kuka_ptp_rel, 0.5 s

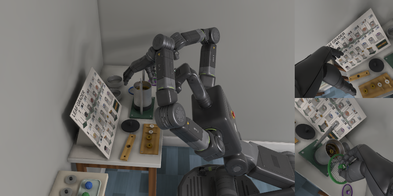R joints 35 134 45 119 125 -78 42, 413 -217 216, 1 -13 -99, 99 14 -1, 12, tips 16 35 123, 21 61 125, 4 62 125, -13 57 122, -28 59 109. L joints 168 19 -72 76 98 -115 61, 476 71 350, 0 0 -100, -100 0 0, 96, tips 15 12 123, 21 -106 124, 4 -106 125, -13 -107 122, -28 -104 102. Torso joints 30. Base. Camera 343 1272 1132, 7 -81 -59, -100 -8 0

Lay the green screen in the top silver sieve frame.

R: PTP_REL {A1 -18.53, A2 3.56, A3 9.79, A4 -3.80, A5 -10.49, A6 2.89, A7 7.36}
R: GRIP(0.0)
L: PTP_REL {A1 0.09, A2 0.01, A3 0.05, A4 0.09, A5 0.06, A6 -0.06, A7 0.10}
